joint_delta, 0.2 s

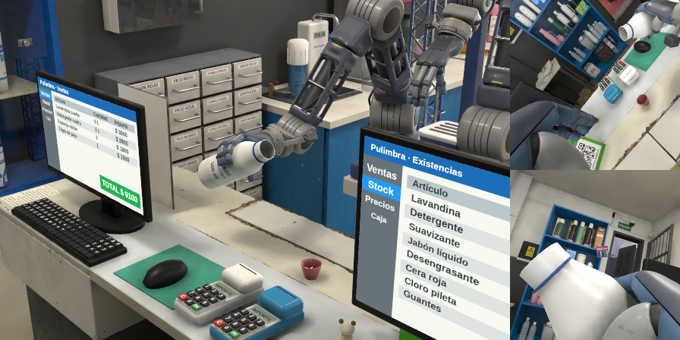R joints -24 33 -26 120 -5 -63 50, 817 -64 196, 77 43 -47, 63 -39 68, 50, tips 13 9 104, 17 72 105, 3 71 105, -10 70 102. L joints 4 -22 -5 118 5 47 -12, 526 167 334, 0 0 -100, -100 0 0, 81, tips 13 10 103, 18 -89 104, 3 -89 105, -11 -90 102. Torso joints 632. Camera 1671 894 697, -63 -68 -37, -73 68 -1

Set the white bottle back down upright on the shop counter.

R549515539500501473654485t500508500i500494500m500500500r500498500
